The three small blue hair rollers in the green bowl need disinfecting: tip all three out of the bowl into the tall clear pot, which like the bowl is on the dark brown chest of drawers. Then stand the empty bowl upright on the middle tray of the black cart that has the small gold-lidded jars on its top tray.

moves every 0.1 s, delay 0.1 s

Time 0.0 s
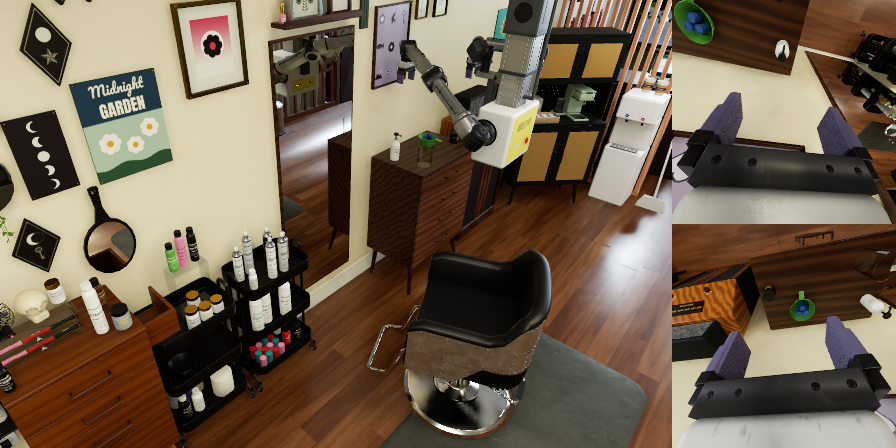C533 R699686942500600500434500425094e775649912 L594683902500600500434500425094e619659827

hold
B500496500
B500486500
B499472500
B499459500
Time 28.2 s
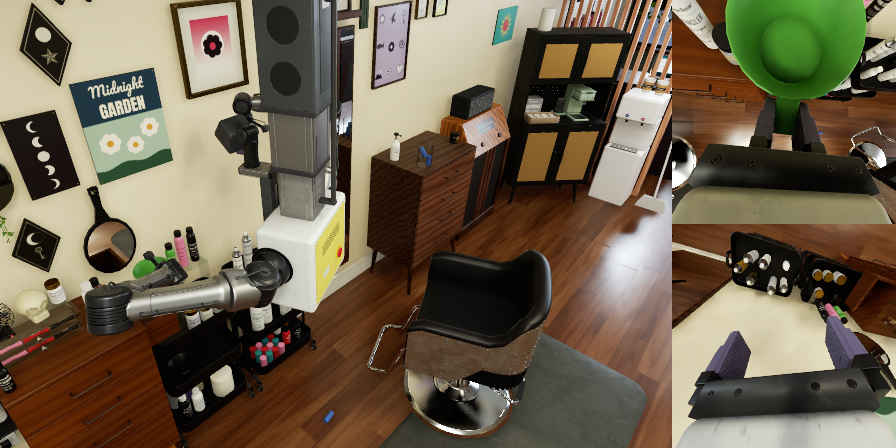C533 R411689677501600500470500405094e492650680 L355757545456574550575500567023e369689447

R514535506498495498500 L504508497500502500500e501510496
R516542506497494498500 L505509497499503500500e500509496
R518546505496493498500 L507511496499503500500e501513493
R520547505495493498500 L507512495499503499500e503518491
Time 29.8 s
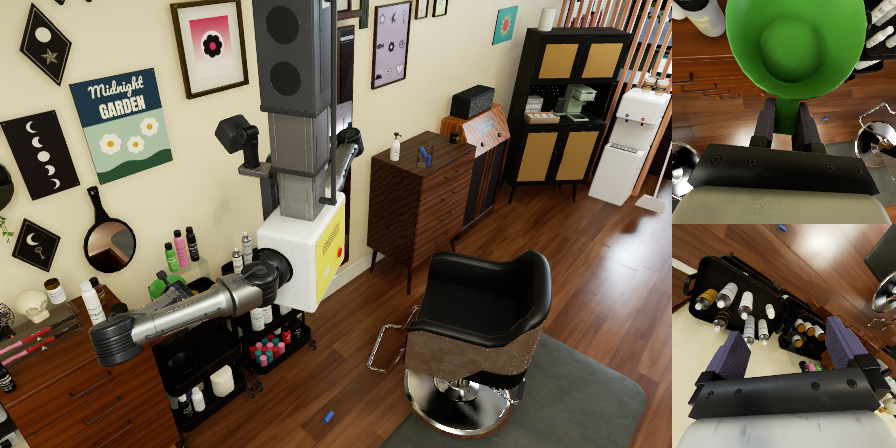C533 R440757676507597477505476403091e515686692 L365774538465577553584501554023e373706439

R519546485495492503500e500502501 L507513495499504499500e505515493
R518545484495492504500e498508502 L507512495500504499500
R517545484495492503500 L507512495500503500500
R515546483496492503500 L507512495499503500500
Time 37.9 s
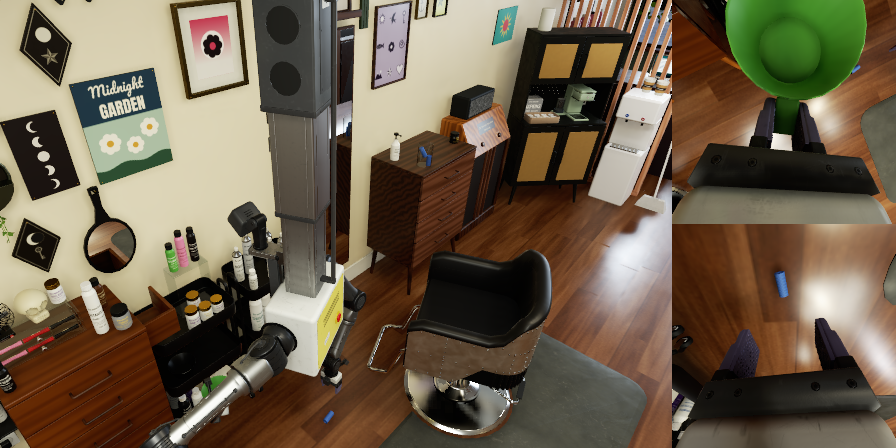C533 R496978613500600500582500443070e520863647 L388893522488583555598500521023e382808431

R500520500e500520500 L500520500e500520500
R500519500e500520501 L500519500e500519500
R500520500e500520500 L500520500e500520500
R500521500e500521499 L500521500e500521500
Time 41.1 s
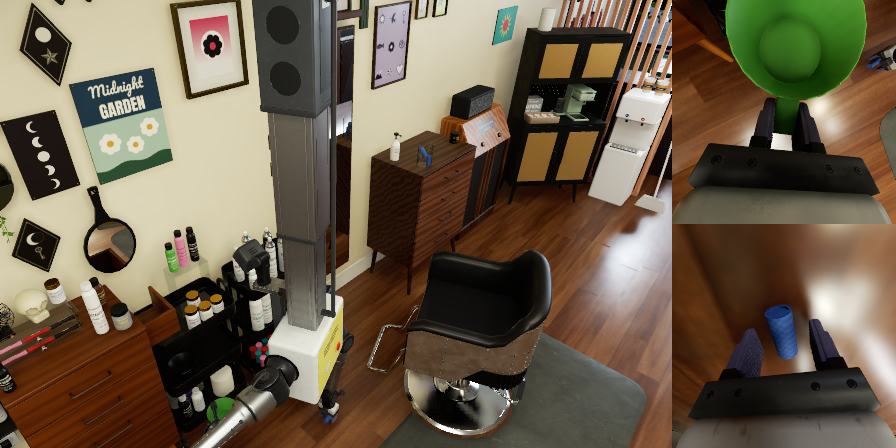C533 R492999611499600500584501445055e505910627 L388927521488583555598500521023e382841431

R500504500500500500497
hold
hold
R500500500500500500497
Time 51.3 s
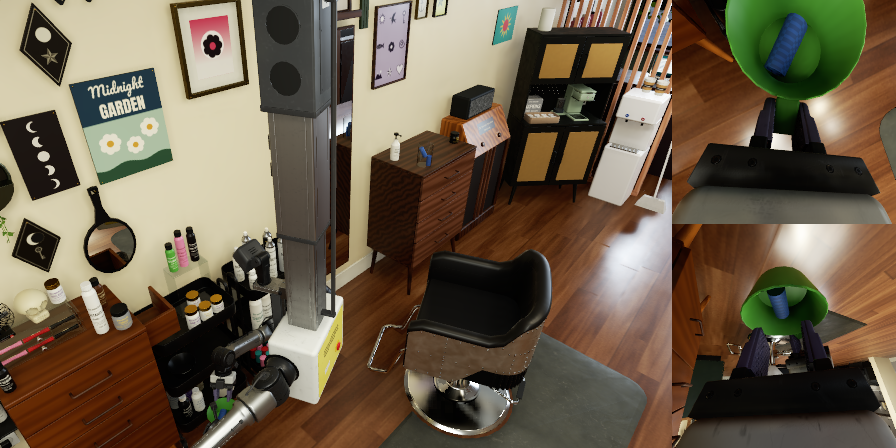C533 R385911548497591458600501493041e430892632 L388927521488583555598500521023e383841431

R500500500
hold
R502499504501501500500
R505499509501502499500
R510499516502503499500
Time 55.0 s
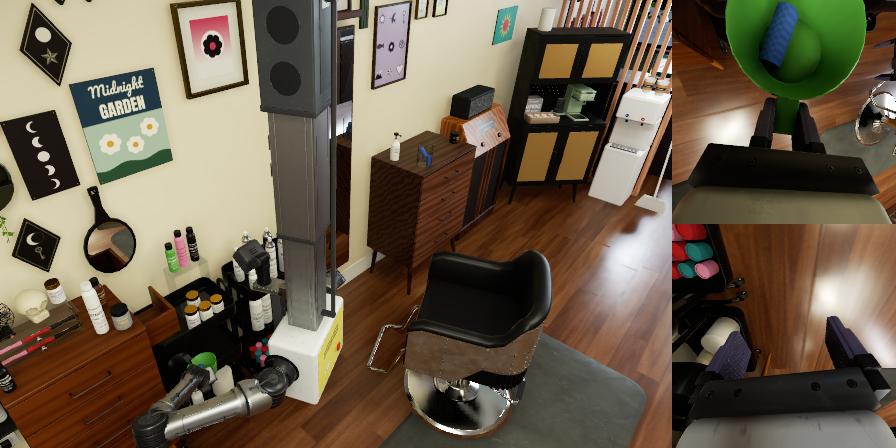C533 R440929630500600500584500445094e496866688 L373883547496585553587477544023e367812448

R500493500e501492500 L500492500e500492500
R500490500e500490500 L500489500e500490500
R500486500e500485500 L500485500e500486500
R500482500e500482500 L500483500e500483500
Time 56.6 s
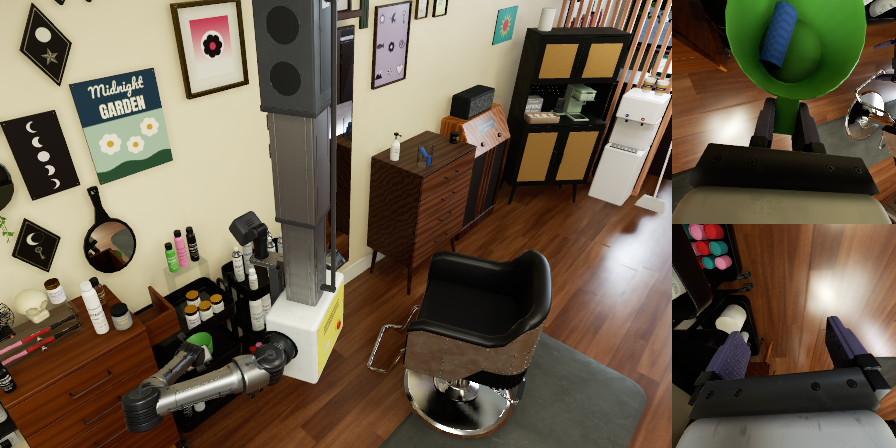C533 R441897630500600500584500445094e496835688 L373852547496585553587477544023e367781448

R500480500e500480500 L500480500e500480500
R500481500e500480500 L500481500e500481500
R500481500e500481499 L500481500e500481500
R500481500e501481500 L500481500e500480500
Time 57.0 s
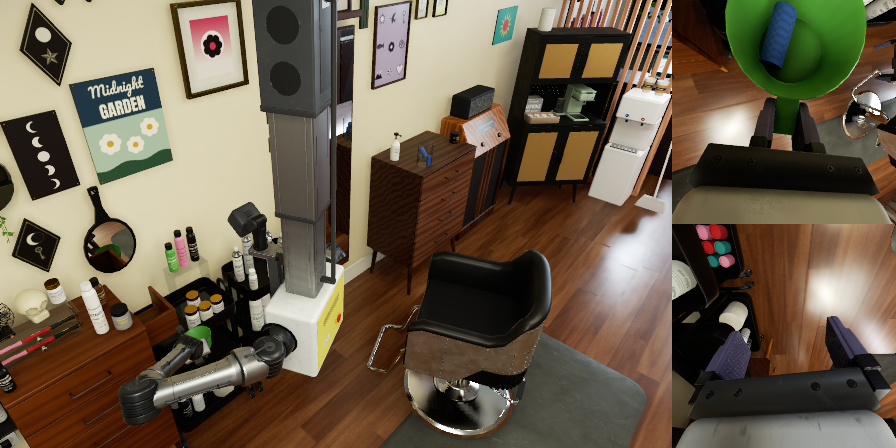C533 R441889630500600500584500445094e496827688 L373843548496585553587477544023e367773448

R500481500e500481500 L500480500e500481500
R500481500e500480500 L500480500e500481500
R500479500e500479500 L500479500e500479500
R500479500e500479500 L500479500e500479500
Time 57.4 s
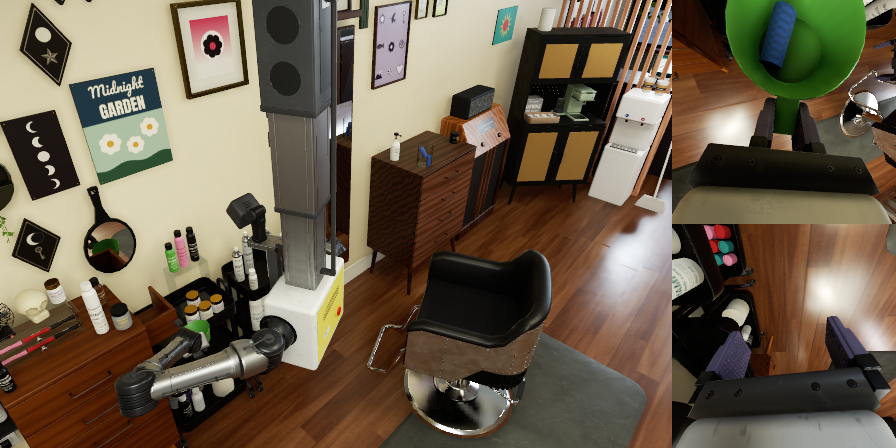C533 R441880630500600500584500445094e496818688 L373834548496585553587477544023e367764448

R500480500e500480500 L500480500e500480500
R500481500e500480500 L500481500e500481500
R500479500e500479500 L500479500e500480500
R499479500e500479500 L500479500e500479500
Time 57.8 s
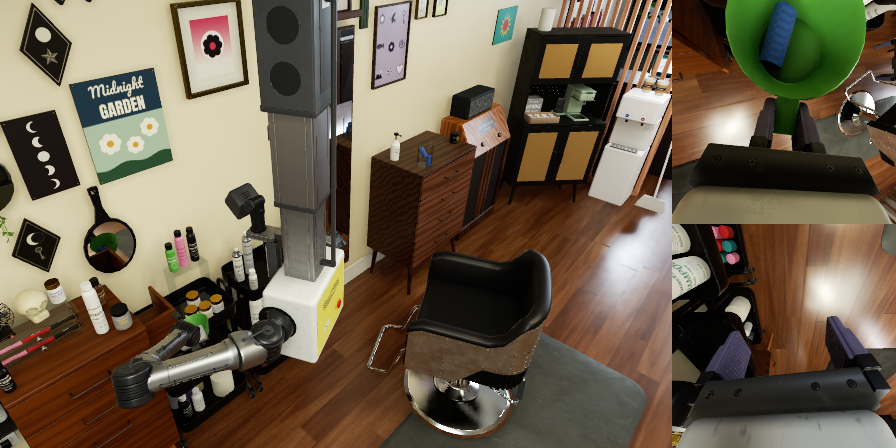C533 R441871630500600500584500445094e496809688 L373825547496585553587477544023e367755448

R500479500e500479500 L500478500e500479500
R500478500e500479500 L500478500e500479500
R500478500e500479500 L500478500e500479500
R500479500e500479500 L500478500e500479500
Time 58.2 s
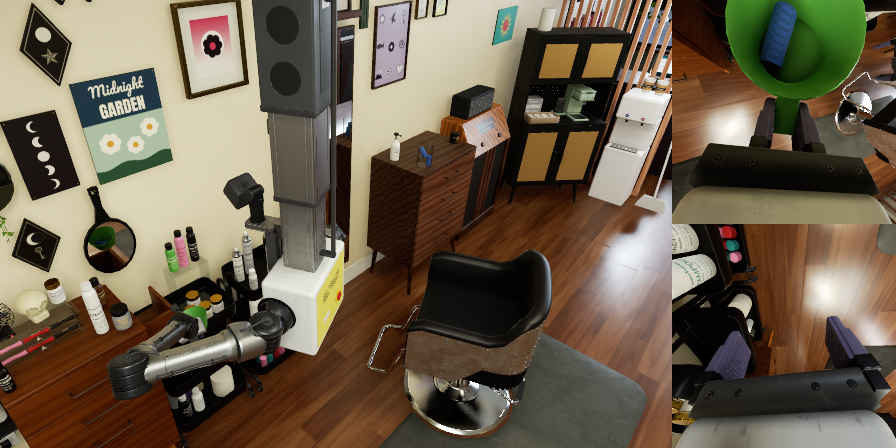C533 R440861630500600500584500445094e496799688 L373816548496585553587477544023e367745448

R500480500e500479500 L500479500e500479500
R500480500e500479500 L500480500e500479500
R500479500e500479500 L500479500e500479500
R500479500e500479500 L500479500e500480500
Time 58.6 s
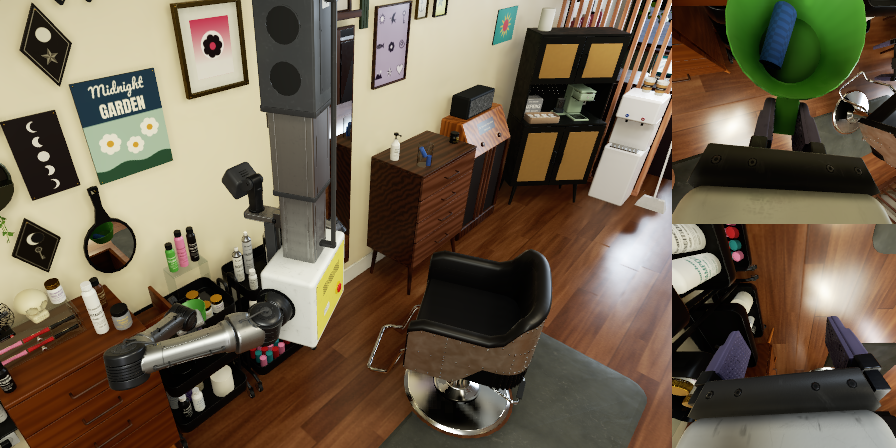C533 R441852630500600500584500445094e496790688 L373807548496584553587477544023e367736448

R500478500e500479500 L500478500e500479500
R500479500e500480500 L500480500e500480500
R500481500e500480500 L500481500e500481500
R500481500e500480500 L500480500e500480500
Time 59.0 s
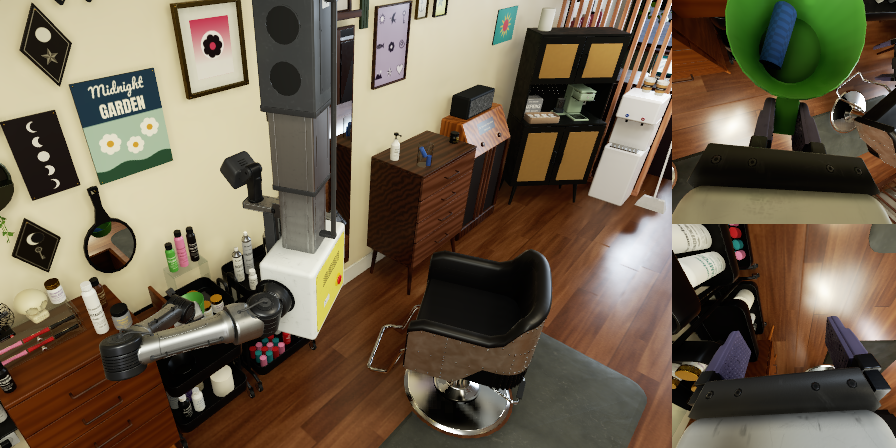C533 R441842630500600500584500445094e496779688 L373796548496585553587477544023e367725448

R500480500e500480500 L499479500e500480500
R500480500e500480500 L500480500e500481500
R500483500e500481499 L500483500e500482500
R500486500e500482499 L500486500e499484501
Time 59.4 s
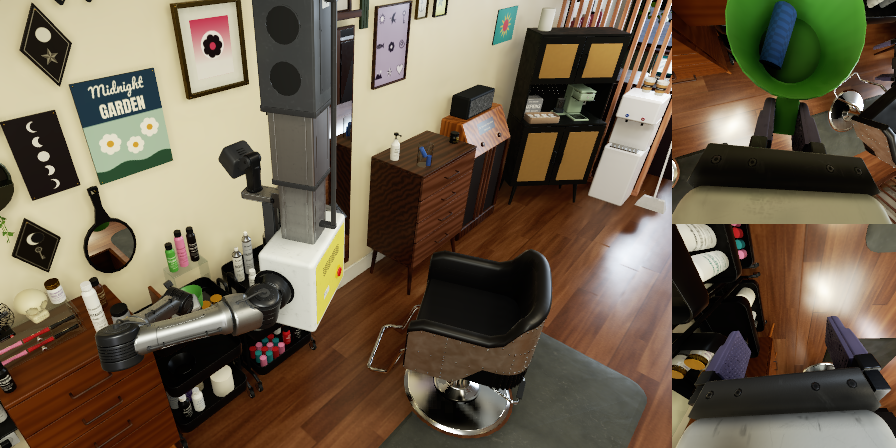C533 R441834630500600500584500445094e496772688 L373789548496585553587477544023e367718448

R500489500e500487499 L500489500e499488501
R500492500e500492500 L500492500
R500495500e500496500 L500495500
hold
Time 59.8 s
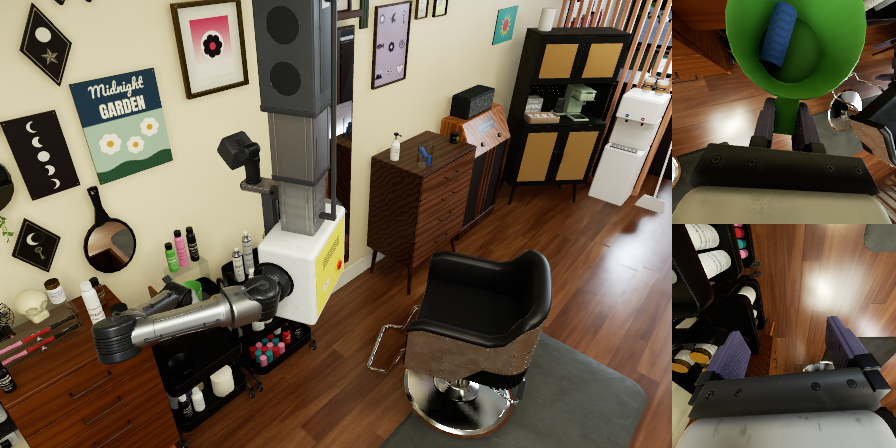C533 R440829630500600500584500445094e496766687 L373784548496585553587477544023e367713448

hold
hold
hold
B499498499
B498495498
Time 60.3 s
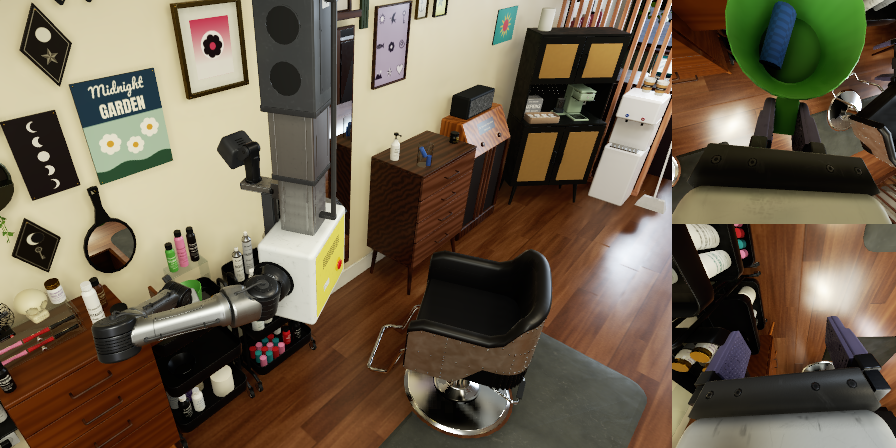C533 R440829630500600500584500445094e496766687 L373783548496585553587477544023e367712448

B496492496
B494488494
B493484493
B492480491
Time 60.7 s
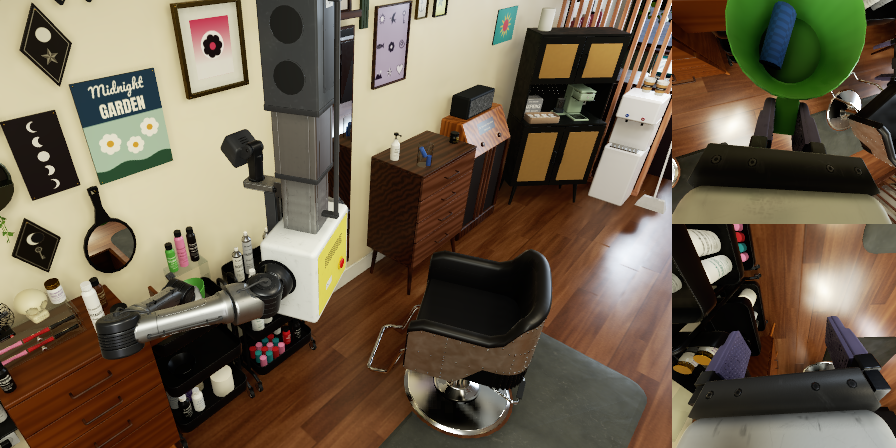C533 R444829633500600500583500444094e500766690 L375783551496585553587477543023e368712452

B490476489
B488473488
B487470486
B486466484
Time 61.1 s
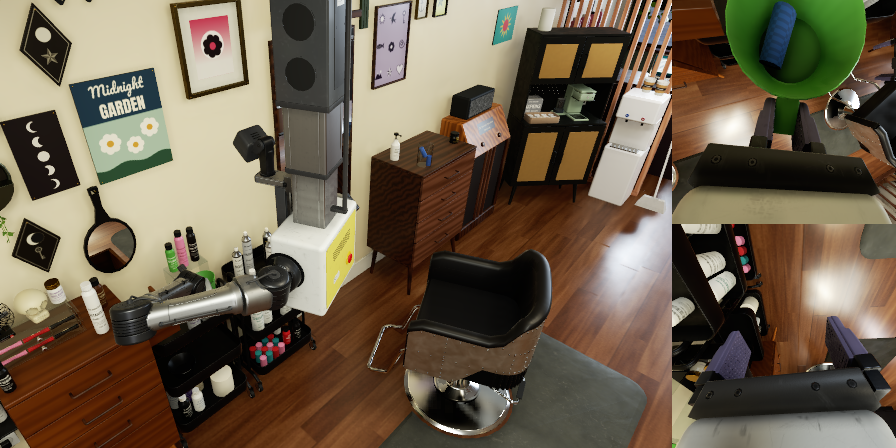C533 R454829642500600500581500441094e512766697 L383783563498585553589477540023e373712464

B485462483
B484458482
B484455481
B483452479
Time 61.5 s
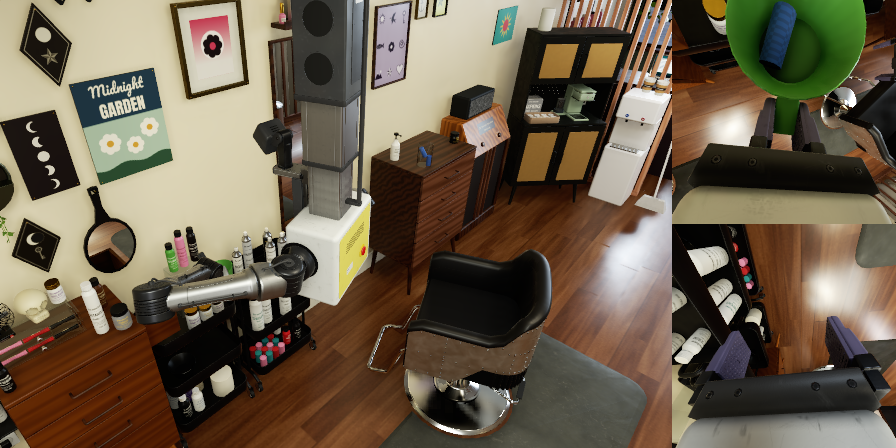C533 R471829657500600500578500437094e531766709 L395783581501585553591477536023e380712483

B483448477
B483445477
B483443476
B484440475
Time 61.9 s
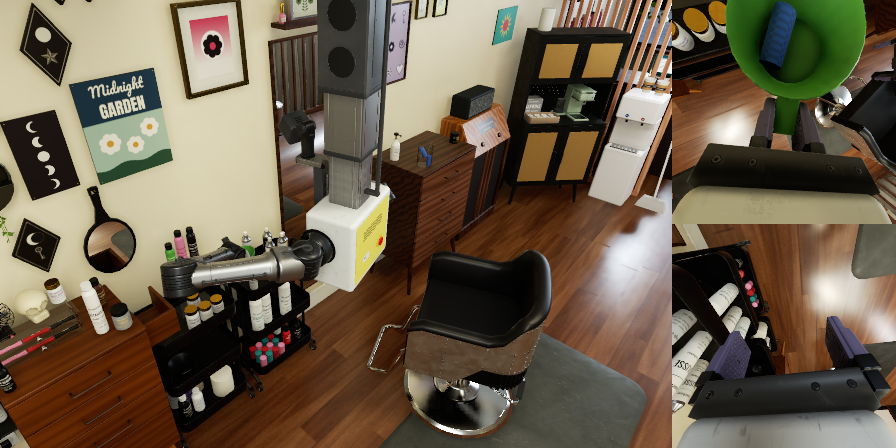C533 R493829676500600500574500432094e557766724 L412783606504584553593477529023e391712508

B484437473
B484434473
L501500500 B486432472
B487431472
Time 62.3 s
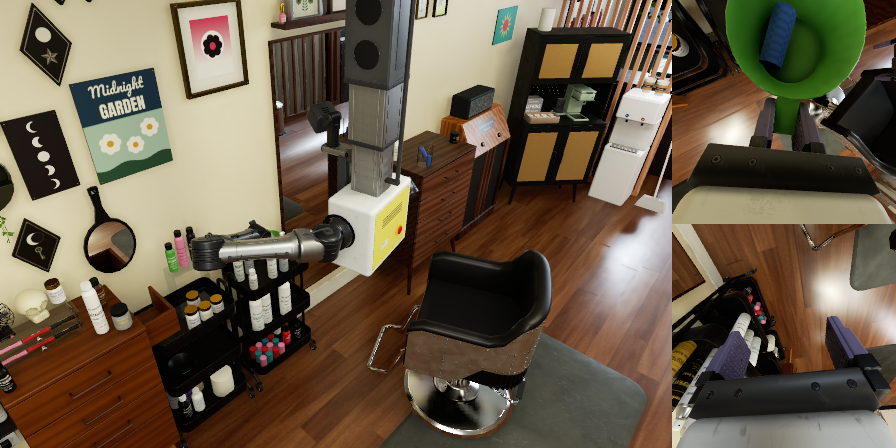C533 R519829698500600500568500426094e587766741 L434783635509585553595477522023e404712539

B488429471
B490428471
B491426471
B493426471
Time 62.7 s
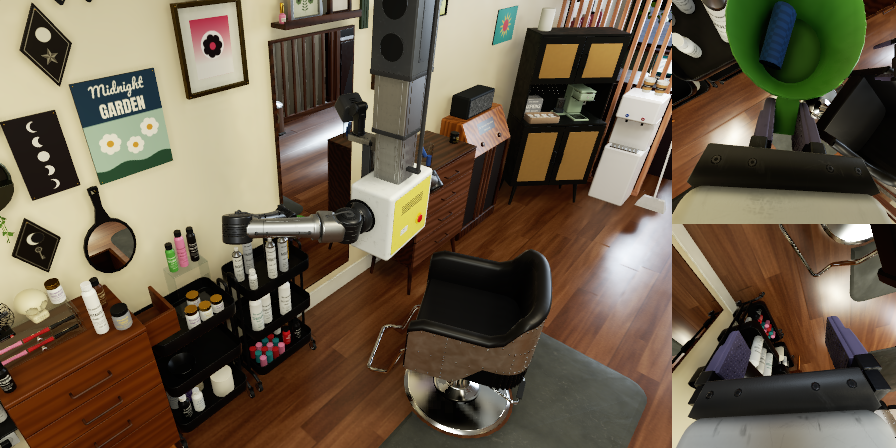C533 R553829726500600500560500420094e629766763 L461783671514585552596477512023e425712583

B495426471
B496426470
B497427471
B499427471
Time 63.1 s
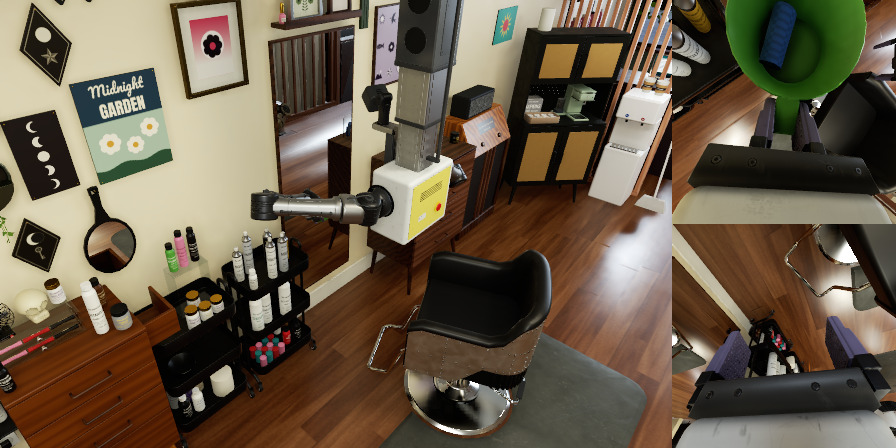C533 R579829747500600500554500416094e654766776 L484783699518584550597477505023e438712611

B502428471
B503430472
B504431472
B506433473
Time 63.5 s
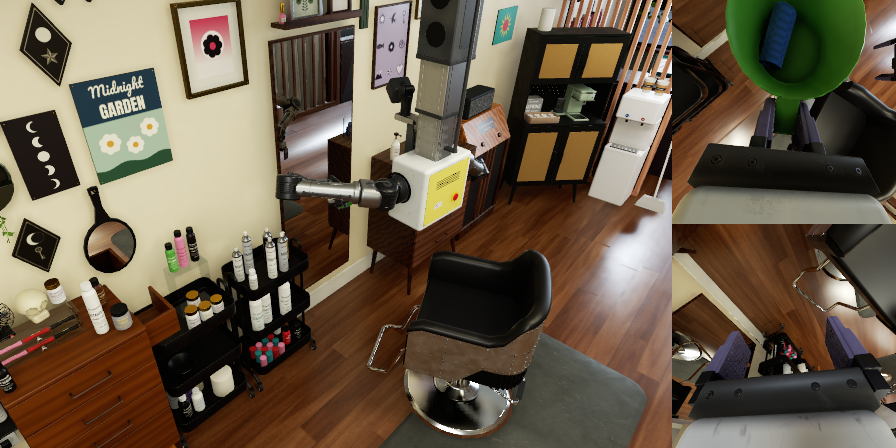C533 R609829770500600500546500411094e686766792 L509783731522584549597477496023e456712647

B506436474
B507438475
B509441476
B510443476
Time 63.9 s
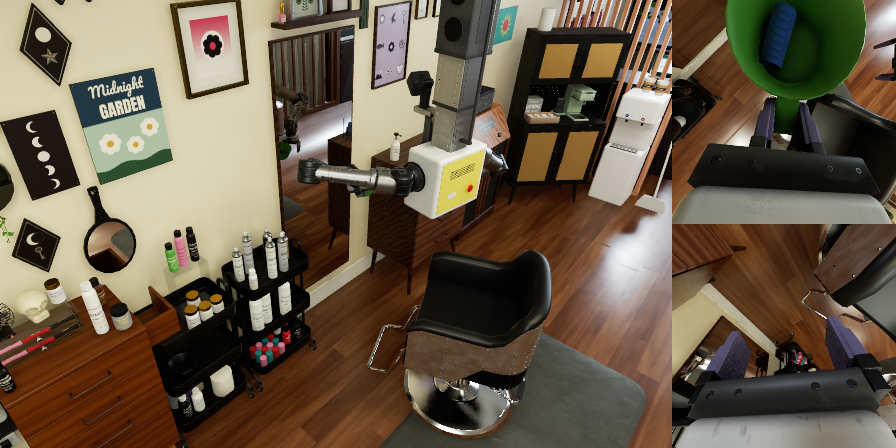C533 R636829790500600500539500408094e714766806 L534783759526585547596477488023e474712680

B510447477
B510450479
B510454481
B510457482
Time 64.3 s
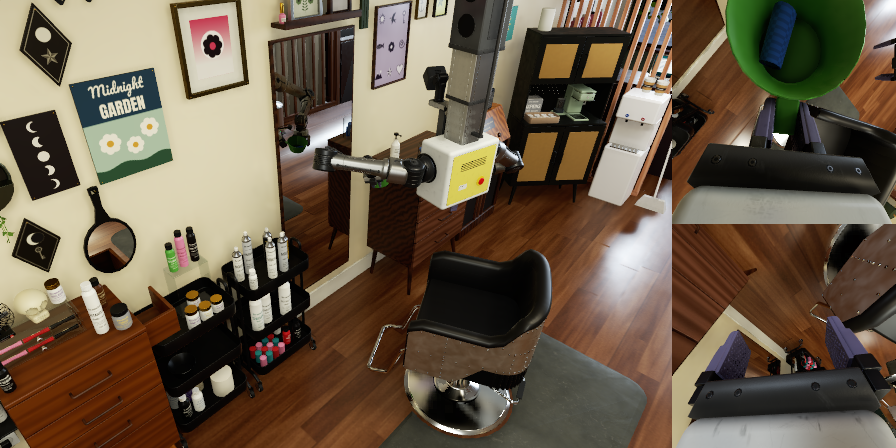C533 R659829806500600500532500405094e738766817 L555783783530584545595477481023e489712708

B510461483
B510465485
B509468486
B508472488
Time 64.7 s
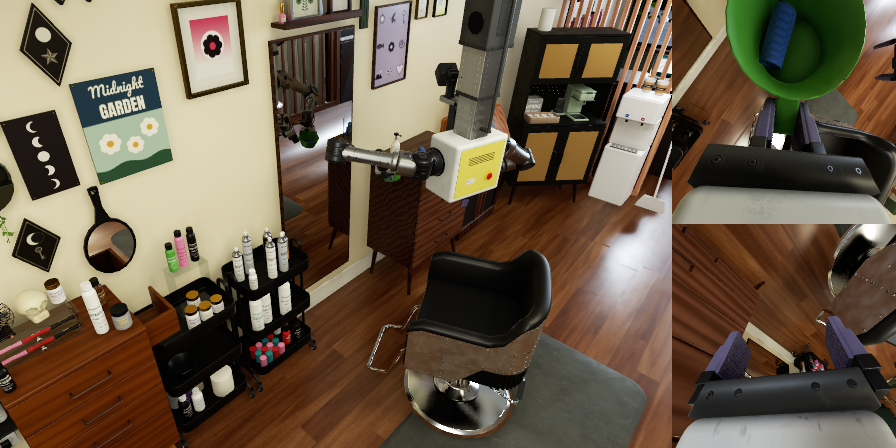C533 R676829818500600500527500404094e755766825 L570783800532584543594477476023e501712729

B507476489
B506480491
B505484493
B504487494
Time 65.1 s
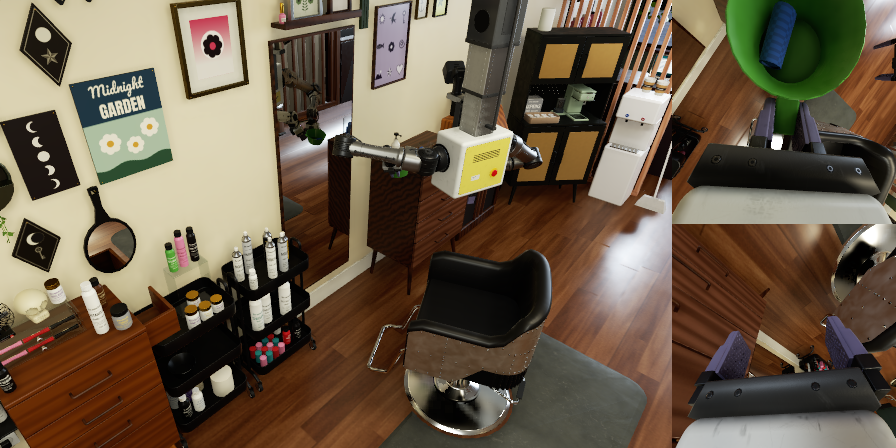C533 R687829826500600500524500403094e766766830 L581783811533584542593477473023e509712742

B503491496
B502495498
hold
hold
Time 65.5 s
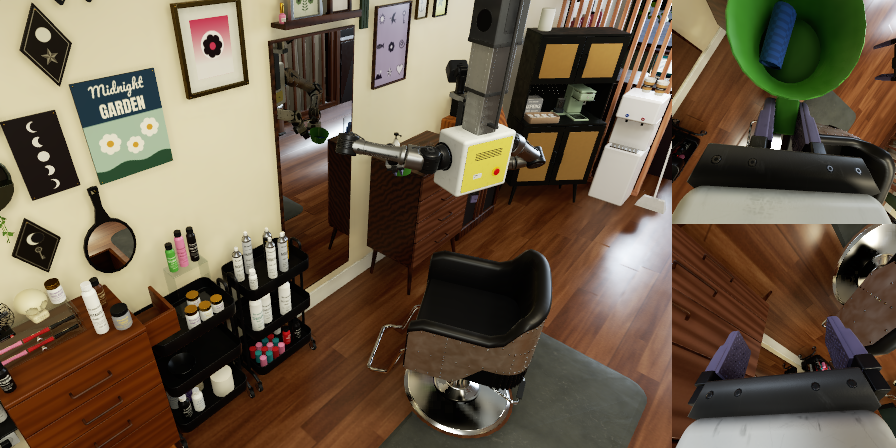C533 R691829828500600500522500403094e770766831 L585783816534584542593477472023e512712747

hold
hold
hold
L502496501
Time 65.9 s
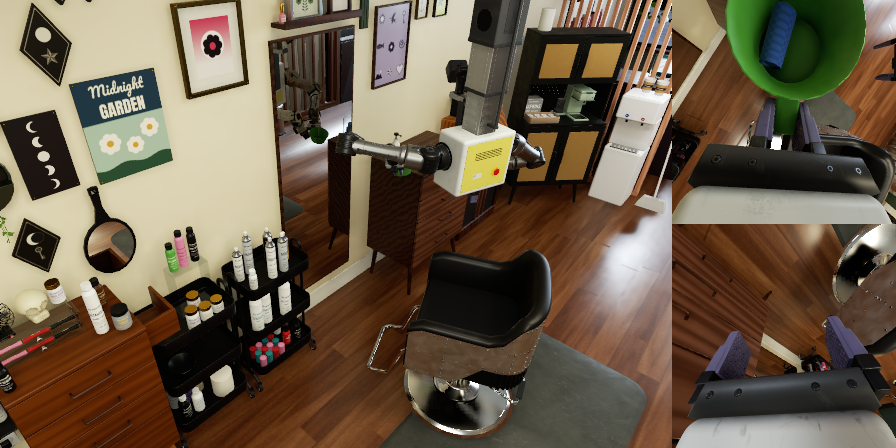C533 R691829828500600500523500403094e770766831 L584783815534584542593477472023e512712747

L504492502
L507486505500499499500
L511481507500498499500
L515477510500498499500
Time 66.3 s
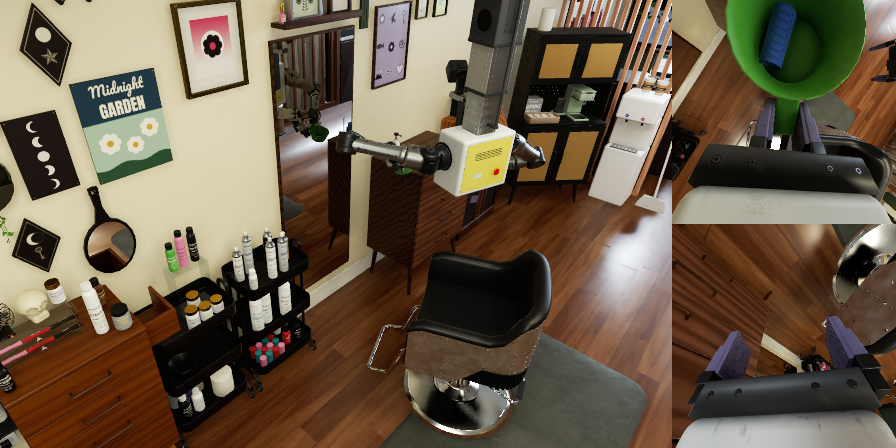C533 R691829828500600500522500403094e770766831 L586780816534584542593476473023e512710749

L519473513500498499500
L523470516500498499500
L526468518500497498500
L529470519
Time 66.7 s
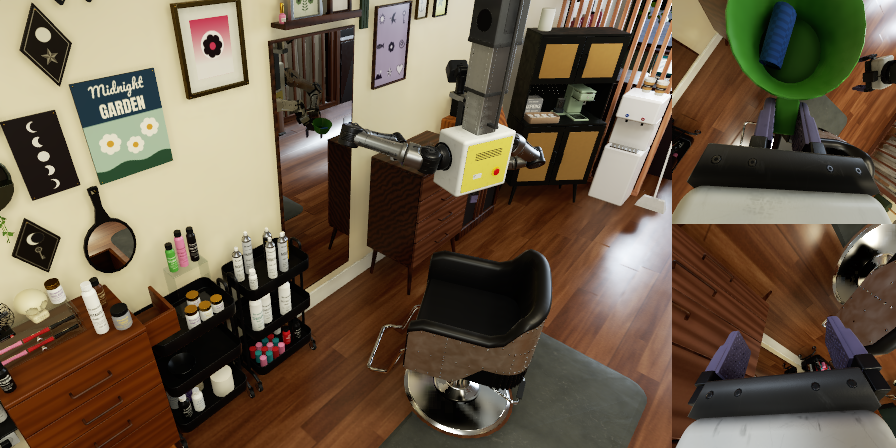C533 R690829828500600500522500403094e770766831 L594768822534584542594475476023e516703757

L531473521501498499500
L532477522501498499500e524482533
L533481523500498498500e526484533
L533486523500498498500
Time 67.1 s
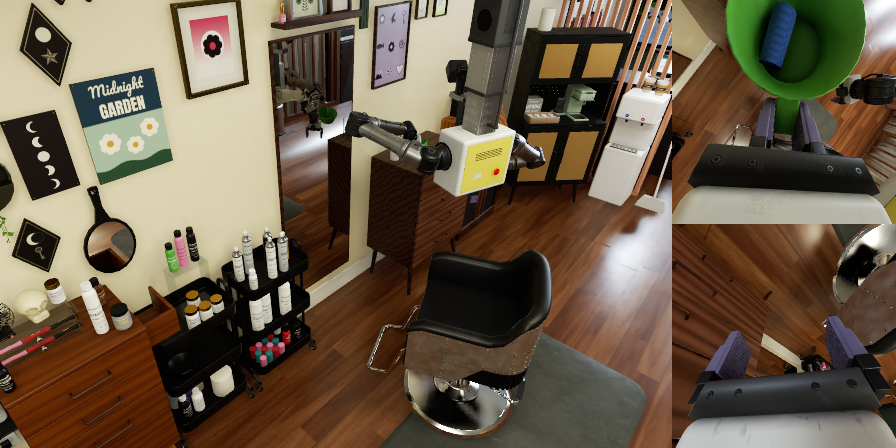C533 R691829828500600500523500403094e770766831 L608756831533583544594473479023e525695771

L533490523501498499500
L533495523501498499500
L533498523500498499500
L533501523500498499500
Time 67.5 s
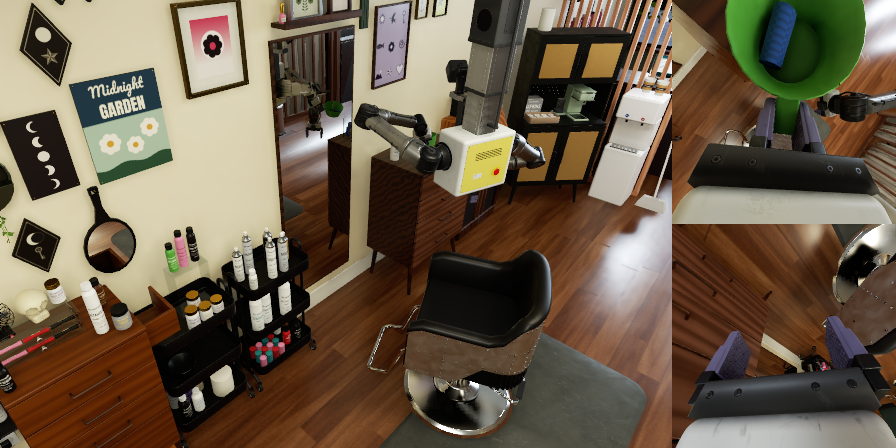C533 R691829828500600500523500403094e770766831 L622752842534583545594472482023e536692785

L534501523
L534502524501499499500e531501525
L533502523500498498500
L533502523
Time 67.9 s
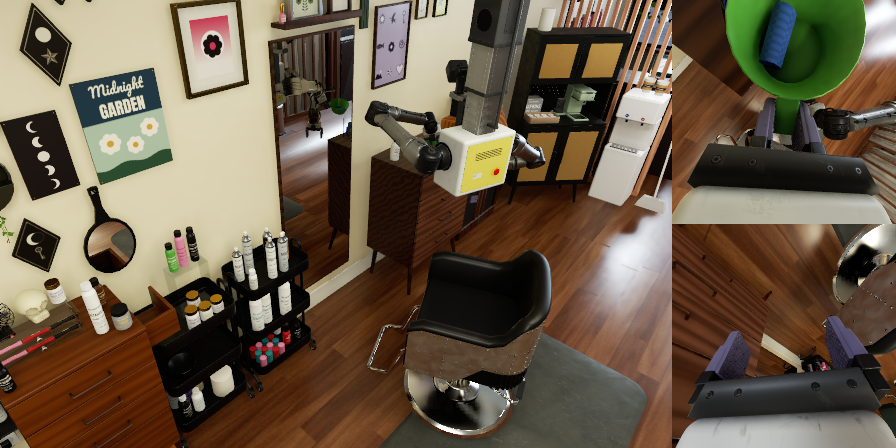C533 R691829828500600500522500403094e770766831 L637752852534582546594470484023e550693798

L533502523501498499500
L530501522
L527501519501499499500
L522501515500499499500
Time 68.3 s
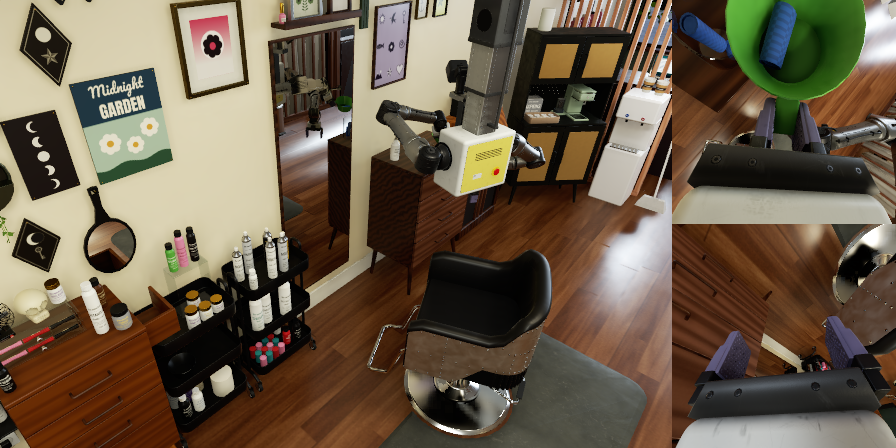C533 R691829828500600500522500403094e770766831 L651753862534582546594469487023e564695807

L517501512
L512500509500499500500e514499505
L508500506
hold
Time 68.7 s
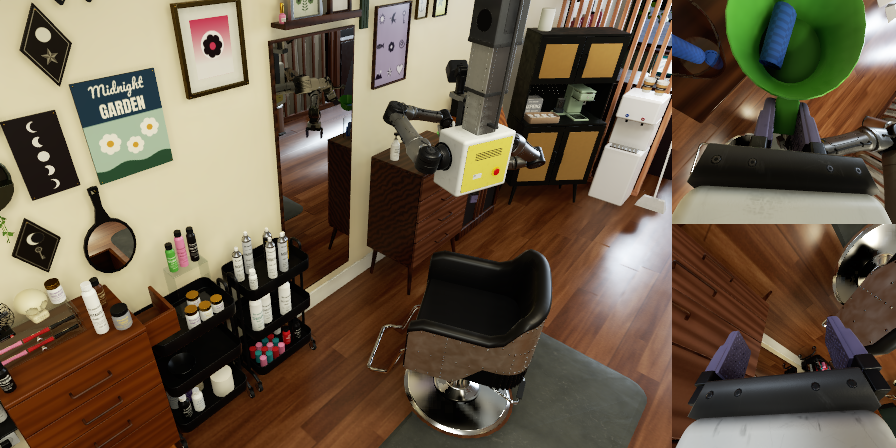C533 R691829828500600500522500403094e770766831 L659754868534582546594468488023e573697811

hold
L499500500
hold
L500500500
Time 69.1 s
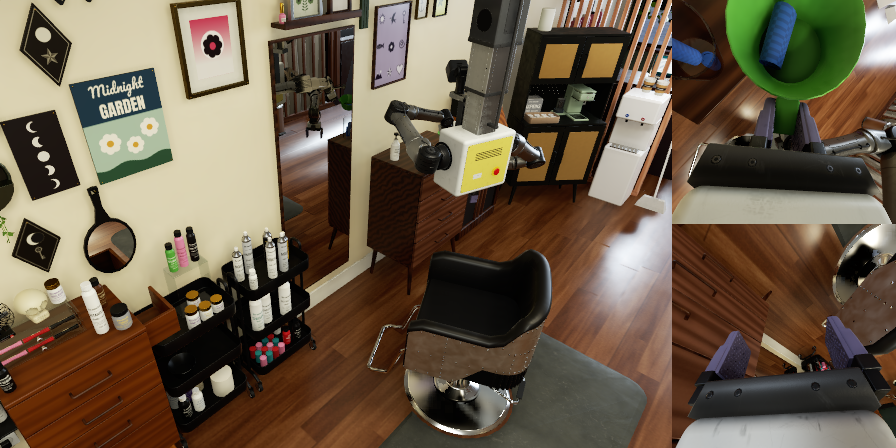C533 R690829828500600500523500403094e770766831 L660754869534582547594468488023e574697811

L499501498500500498500
L497502495499500496500
L494503492498500493500
L492505489497500490500
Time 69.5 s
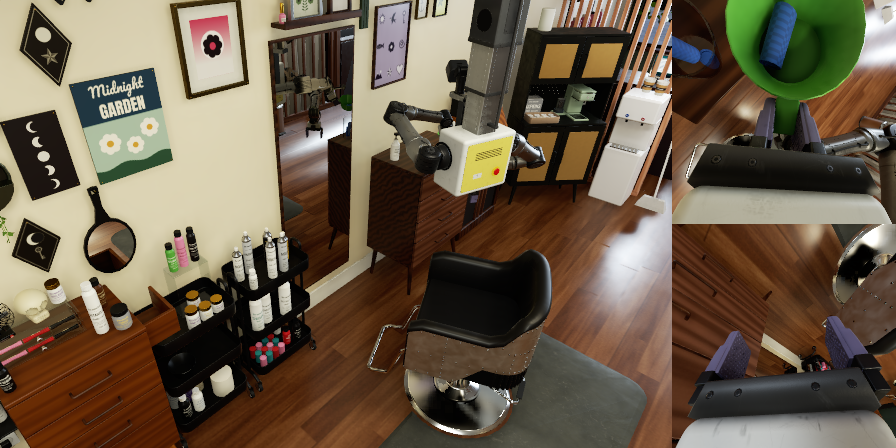C533 R691829828500600500522500403094e770766831 L660754868536581546593465489023e572698811

L490506487496500487500
L489505487495500484500
L489503490495500483500
L489501494495500483500
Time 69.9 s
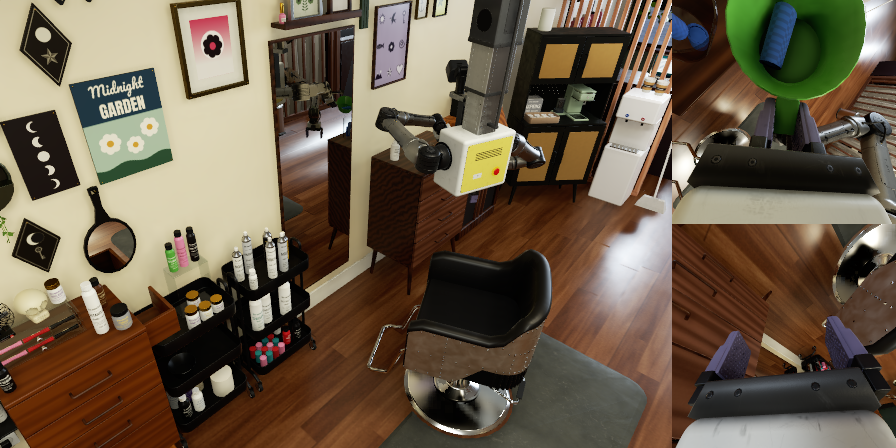C533 R691829828500600500522500403094e770766831 L656757862551575542585447491023e560706808

L490499497495500483500
L490498500494500483500
L490497502494500482500
L490496503495500482500
